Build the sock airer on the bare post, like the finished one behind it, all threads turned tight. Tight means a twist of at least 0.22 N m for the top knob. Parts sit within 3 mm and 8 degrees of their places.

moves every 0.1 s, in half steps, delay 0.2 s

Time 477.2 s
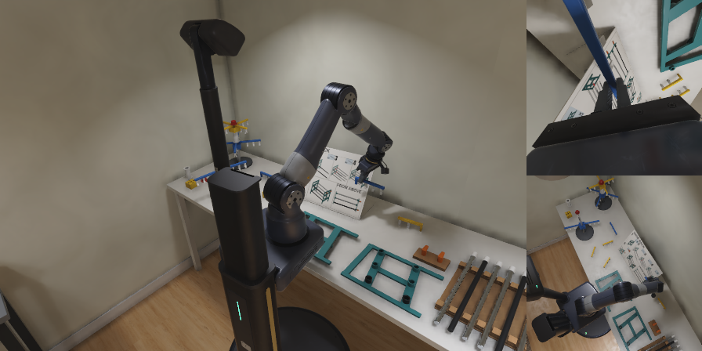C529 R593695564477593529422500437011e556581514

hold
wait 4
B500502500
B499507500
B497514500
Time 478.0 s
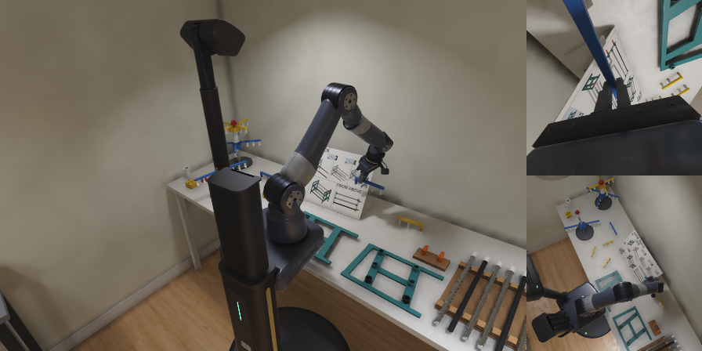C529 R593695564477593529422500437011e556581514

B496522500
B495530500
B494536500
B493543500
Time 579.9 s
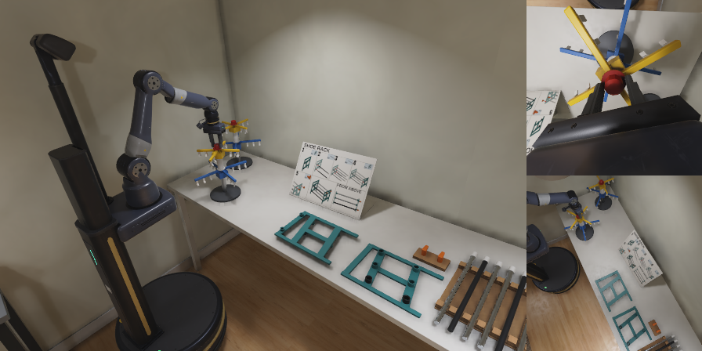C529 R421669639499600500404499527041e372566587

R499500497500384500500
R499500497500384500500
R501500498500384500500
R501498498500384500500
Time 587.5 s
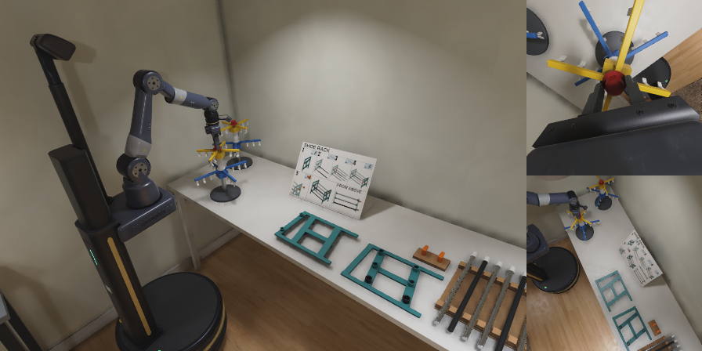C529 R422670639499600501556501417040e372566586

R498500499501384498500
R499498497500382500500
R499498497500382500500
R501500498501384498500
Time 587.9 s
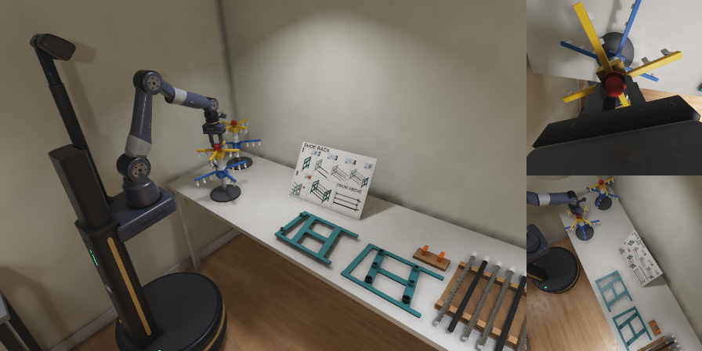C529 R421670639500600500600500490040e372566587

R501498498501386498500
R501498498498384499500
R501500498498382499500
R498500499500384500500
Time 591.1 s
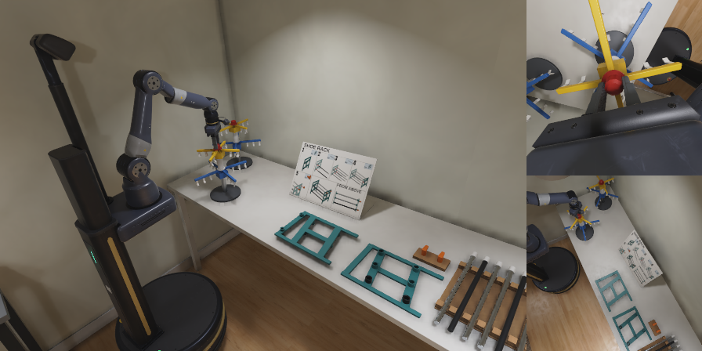C529 R421670639499600500465499406031e372566587

R503500499502618501500
R503500499500618500500
R503500499500618500500
R501500498500618500500
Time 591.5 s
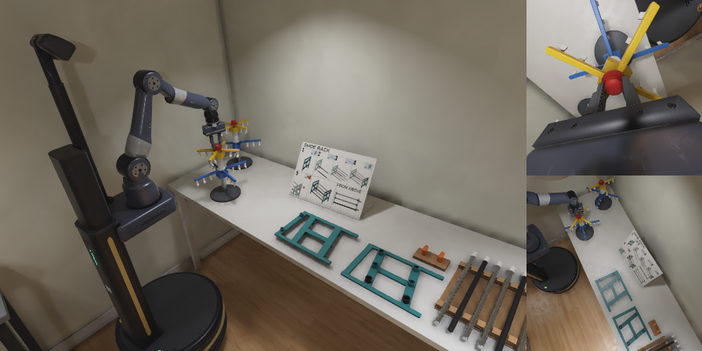C529 R421670639499600500405499468031e372567587

R501500498500608500500
R501500498500568500500
hold
R501500498500504500500
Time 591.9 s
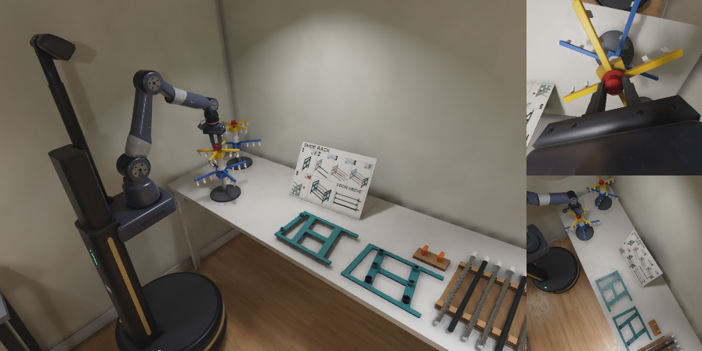C529 R421670639500600500412500547031e372566587

hold
hold
R501500498500500500510
R501500498500500500509
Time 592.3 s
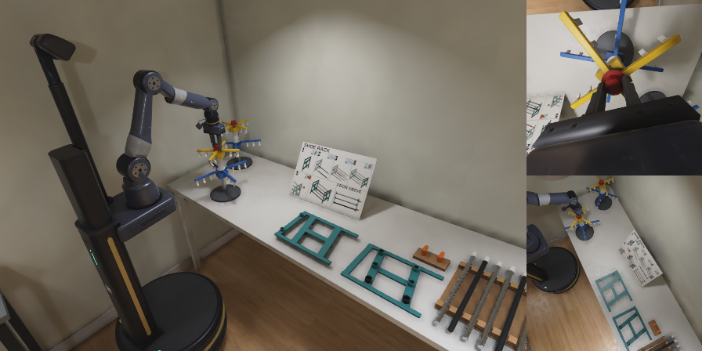C529 R421670639500600500414500551031e372567587

hold
hold
R498498499500492500500
R498498499500450500500
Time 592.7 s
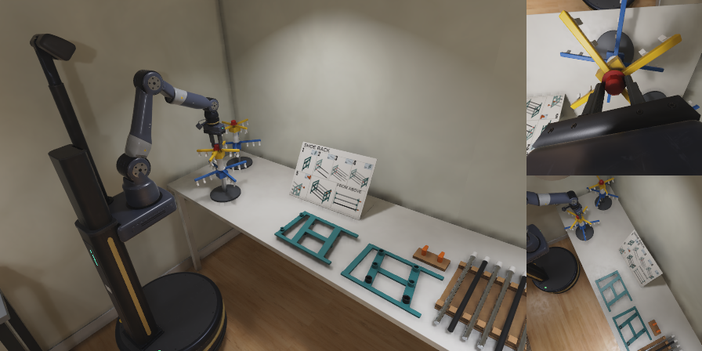C529 R422670639500600500414500551040e373567587

R501498498500406500500
R501498498500388500500
R499500497500386500500
R498500499500384500500
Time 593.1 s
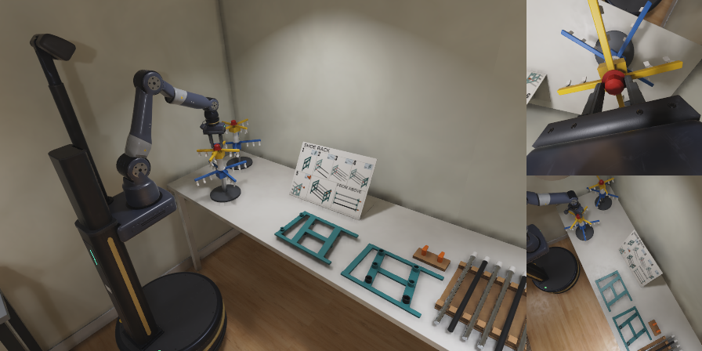C529 R422670639500600500400500494040e373567587

R500498500500382500500
R501498498500384500500
R499500497502384501500
R499500497502382501500
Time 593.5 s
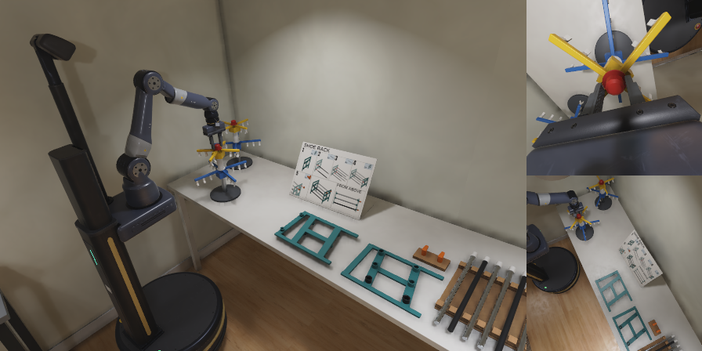C529 R422670639500600500441499419040e373567587

R501498498501384498500
R501498498501382498500
R499498497500386500500
R499500497498384499500
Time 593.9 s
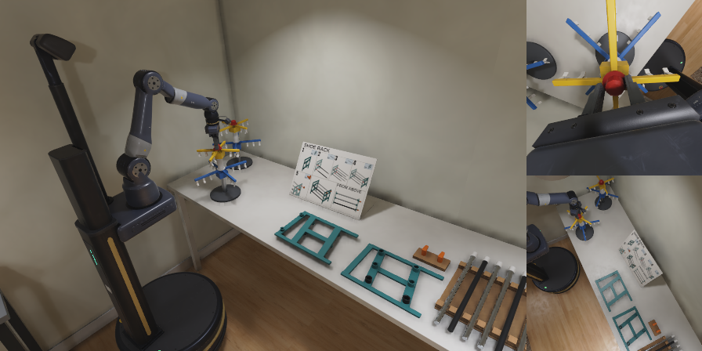C529 R422670639500600501526501403040e372566587

R501500498499384497500
R500500500500384500500
R499498497500384500500
R501498498500384500500
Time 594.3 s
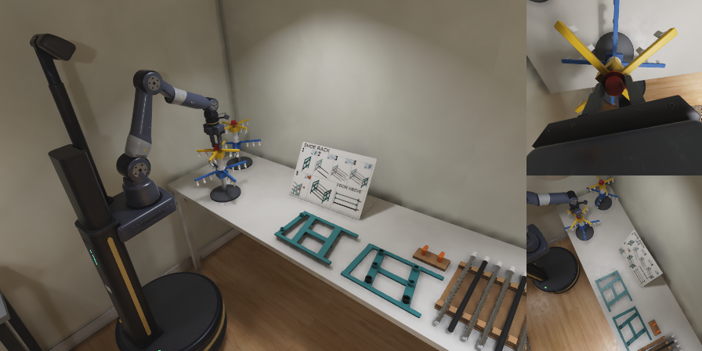C529 R421670639500600500591500459040e372567587

R501498498500384500500
R500500500500382500500
R498500499501386498500
R499498497501384498500
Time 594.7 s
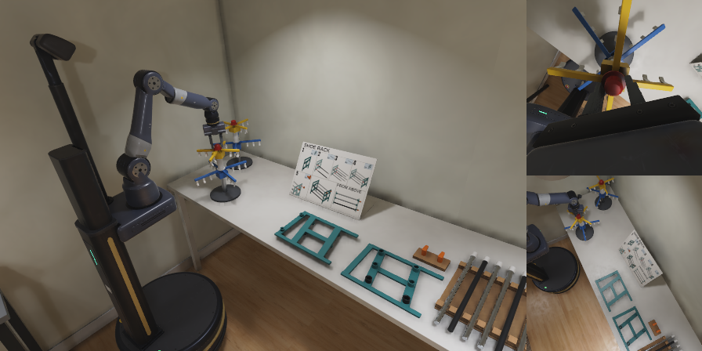C529 R422670639499600500589501545040e373567587

R499498497500382500500
R501500498500384500500
R501500498501384498500
R501498498501384498500
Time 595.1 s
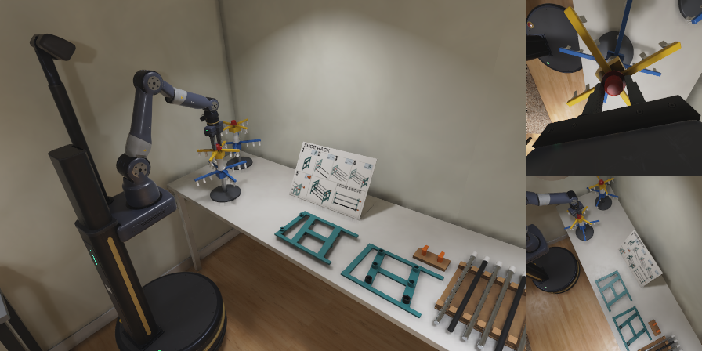C529 R421670639499600500522500597040e373567587

R498498499500392500460
R499500497500432500500
hold
hold
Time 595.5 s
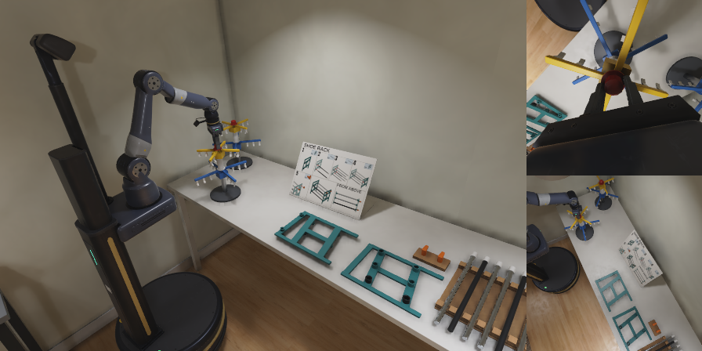C529 R421670639499600500452500588031e372566587

R500500500500508500500
R500500500500550500500
R500500500500594500500
R500500500500612500500
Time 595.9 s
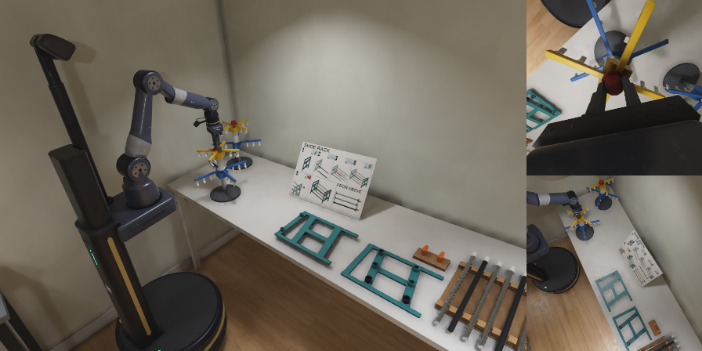C529 R421670639500600500465500594031e372566587

R500500500500616500500
R500500500500618500500
R500500500502618501500
R500500500502618501500
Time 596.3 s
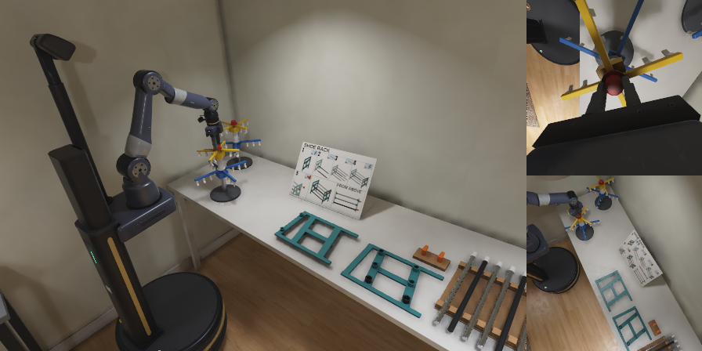C529 R421670639500600500548500588031e372566587

R500500500502616501500
R500500500502616501500
R500500500502616501500
R500500500502616501500
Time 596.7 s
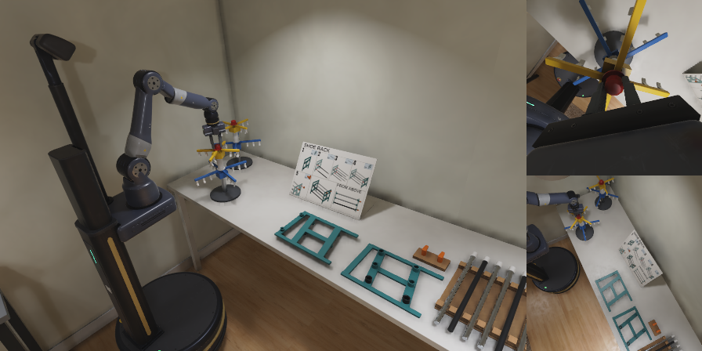C529 R421670639500600500598500518031e372566587

R502500501502616501500
R502500501502618501500
R502500501502616501500
R502500501502616501500
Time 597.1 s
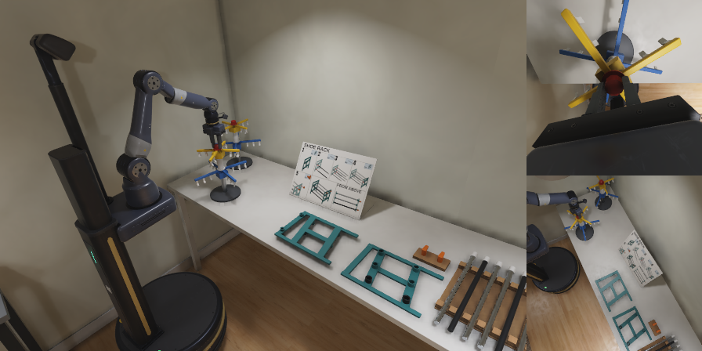C529 R421670639500600499576500435031e372567587

R502500501502618501500
R502500501502616501500
R502500501502616501500
R502500501502616501500
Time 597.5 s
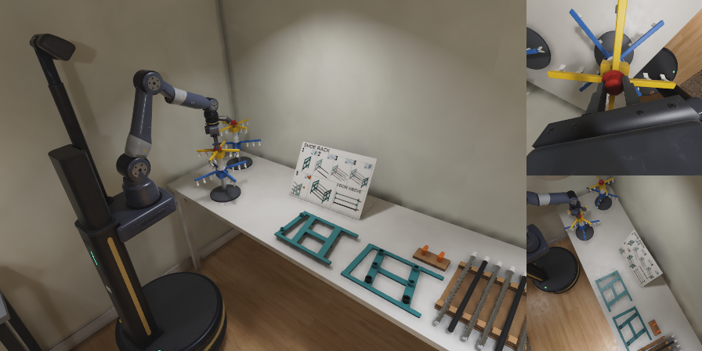C529 R421670639500600499498499400031e373567587

R502500501503616499500
R502500501503616499500
R502500501503616499500
R503500499503618499500
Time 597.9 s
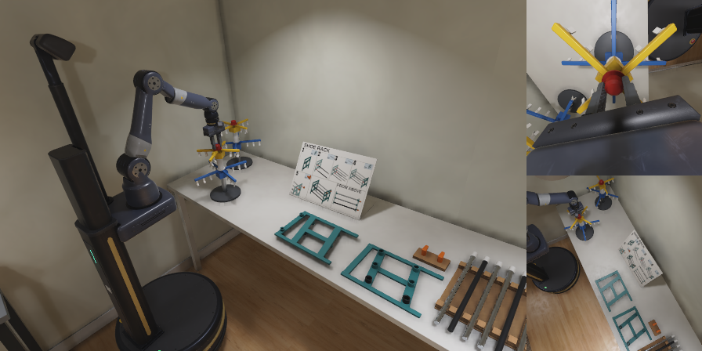C529 R421670639499600499421499438031e373567587

R503500499503618499500
R501500498501616498500
R501500498500610500500
R500500500500566500500
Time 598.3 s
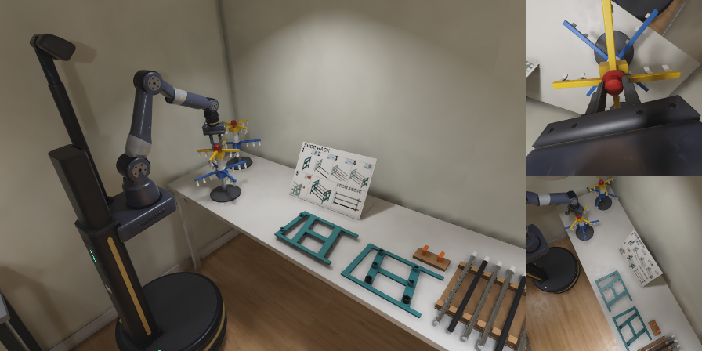C529 R421670639499600500403499523031e373567587

R500500500500524500500
hold
hold
R500500500500498500510
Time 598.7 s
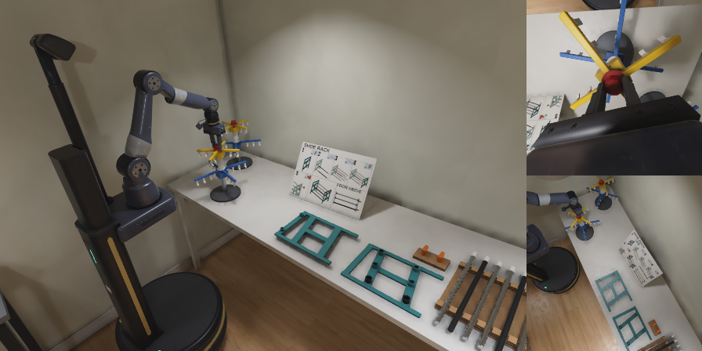C529 R421670639499600500414499551031e373567587

R500500500500498500509
R501500498500500500500
hold
R499498497500492500500
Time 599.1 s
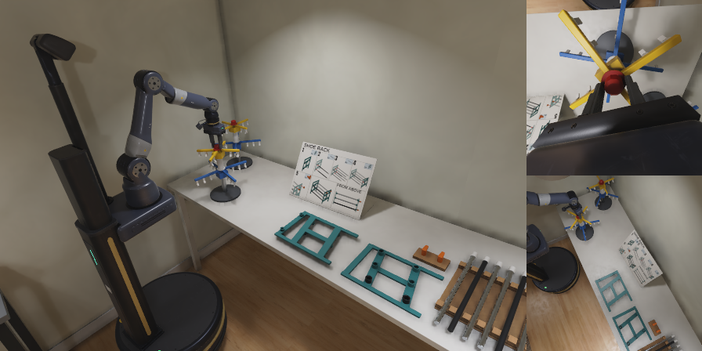C529 R422670639499600500414499551040e373567587

R498498499500456500500
R501496498501416498500
R501498498501398498500
R499498497500394500500
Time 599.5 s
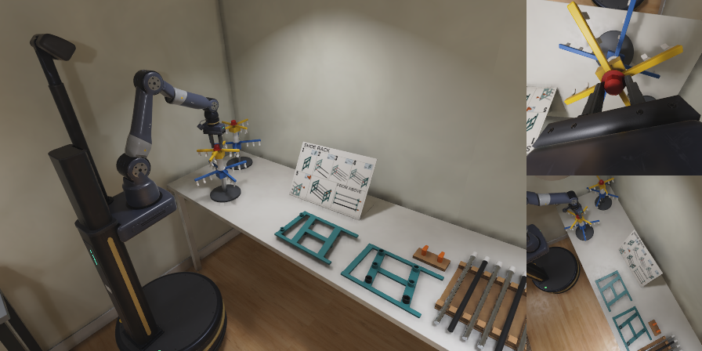C529 R422670639500600500402500520040e372567587

R499500497500396500500
R501500498500396500500
R501498498500394500500
R498498499500394500500
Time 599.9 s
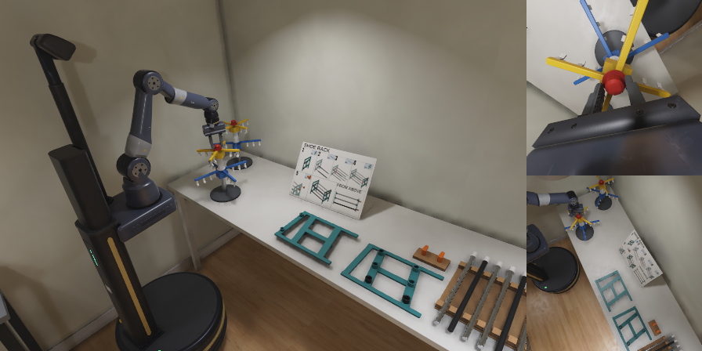C529 R422670639500600500417500444040e372566587

R498498499500396500500
R501500498501396498500
R501500498501396498500
R499498497500394500500
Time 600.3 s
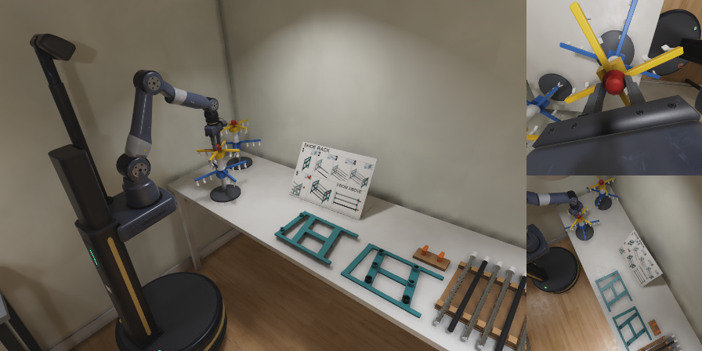C529 R422670639500600500483500402040e372566587

R499498497500394500500
R501500498500396500500
R501500498498396499500
R500500500499394497500
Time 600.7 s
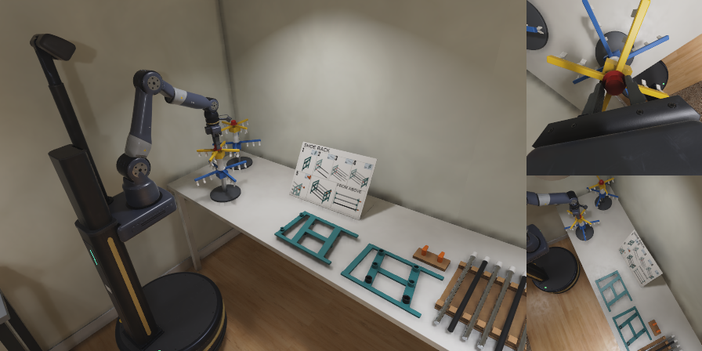C529 R421670639499600500559501419040e373566587

R498498499501394498500
R499498497500404500460
R501500498500440500500
R501500498
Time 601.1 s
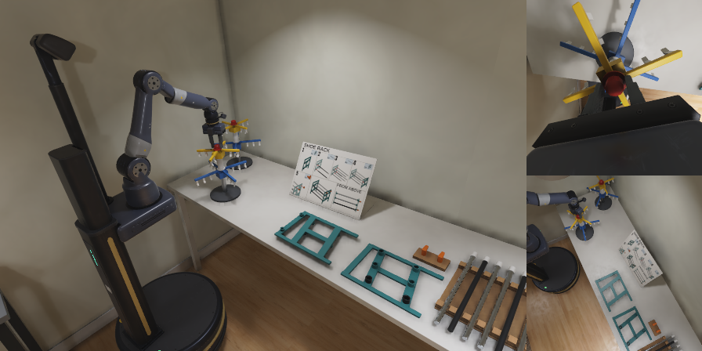C529 R421670639500600500599500484039e372566587

hold
R501498498500508500500
R501498498500544500500
R501498498500582500500
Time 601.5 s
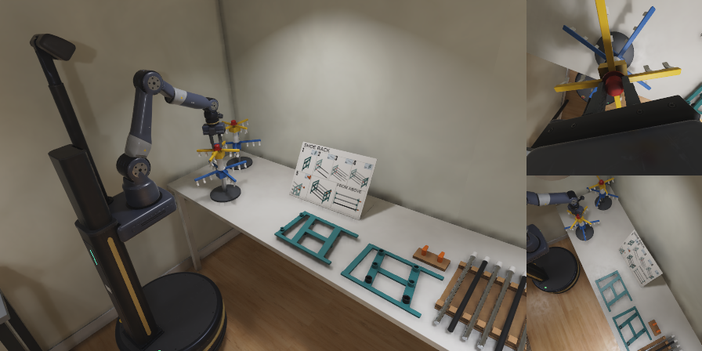C529 R421670639500600500600500491031e372567587

R501500498500598500500
R501500498500602500500
R501500498502602501500
R499500497502604501500
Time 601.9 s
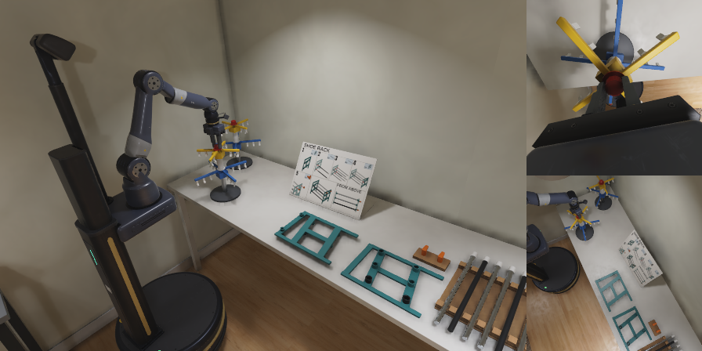C529 R422670639500600500571500430031e372567587

R498500499502602501500
R498500499502602501500
R498500499502602501500
R498500499502602501500
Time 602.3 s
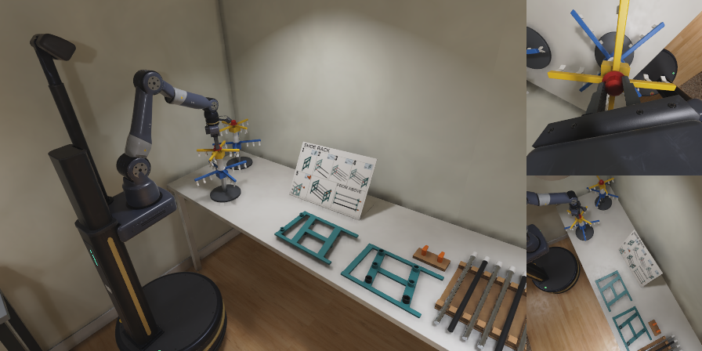C529 R422670639500600500500500400031e372567587

R500500500502604501500
R499500502502600501500
R499500502502590501500
R499500502502580501500
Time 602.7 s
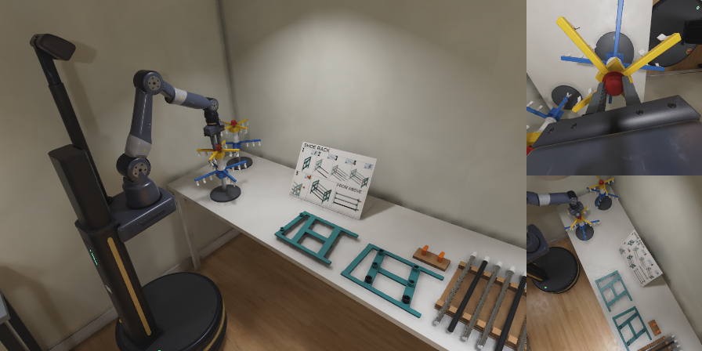C529 R422670638500600499431499428031e373567587

R499500502502576501500
R502498501502576501500
R501498498500576500500
R501498498500572500500
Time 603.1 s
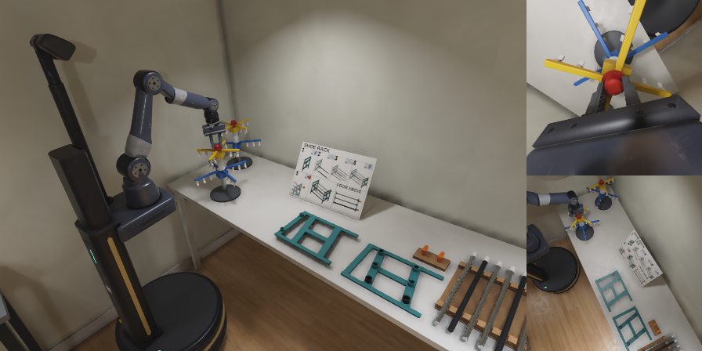C529 R421670639499600500403499476031e373567587

R500500500500546500500
R501500498501520498500
hold
R501500498500502500500
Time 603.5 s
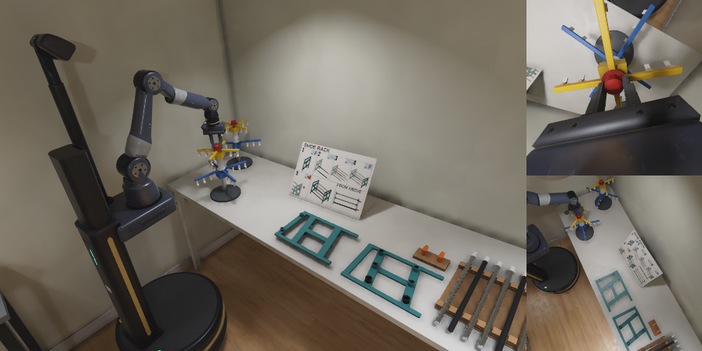C529 R421670639500600500401500510031e372567587

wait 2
R501500498500524500500
R501500498500548500500
R501500498500556500500
R501498498500554500500
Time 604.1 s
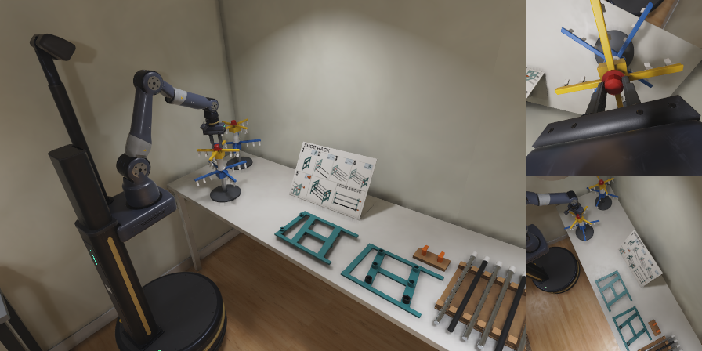C529 R421670639500600500402500522031e373567587

R500498500500536500500
hold
hold
hold
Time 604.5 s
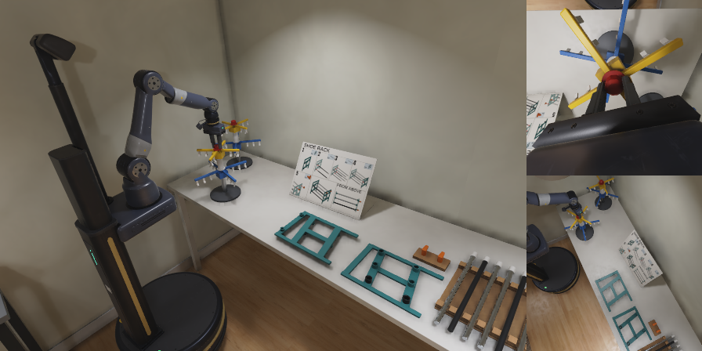C529 R421670639499600500413500549031e373567587

hold
R501498498502504501510
hold
R501500498500502500500
hold
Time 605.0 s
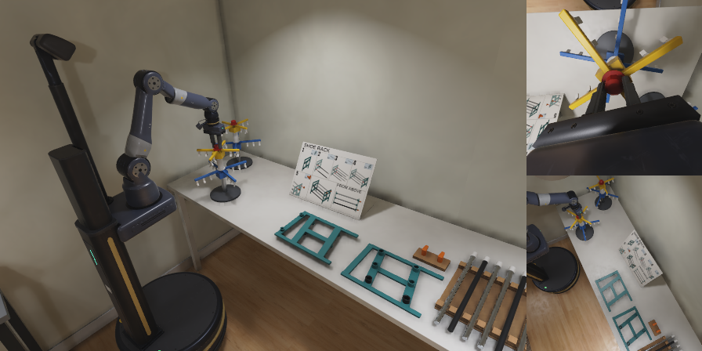C529 R422670639499600500414499550039e373567587

hold
hold
R499498497500474500500
R498498499501430498500
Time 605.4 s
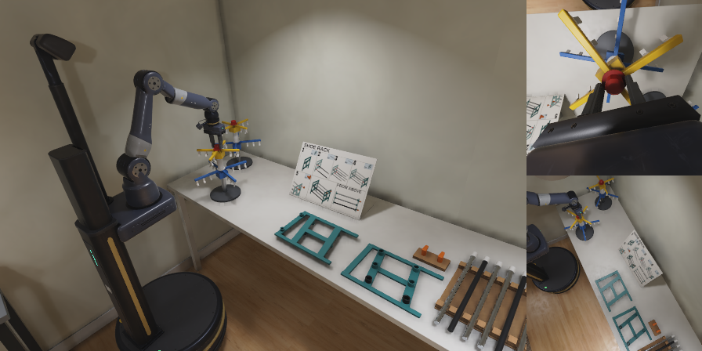C529 R422670639499600500414499551041e373567587

R498500499501400498500
R499500497500390500500
R501500498500390500500
R501498498500390500500
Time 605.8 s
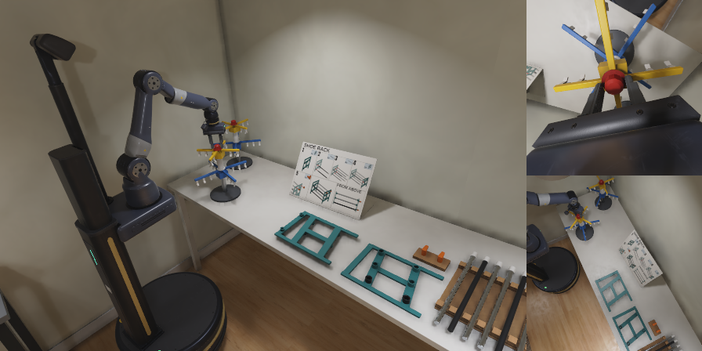C529 R421670639500600500401500487041e372567587

R499498497500414500460
R499498497500458500500
hold
hold
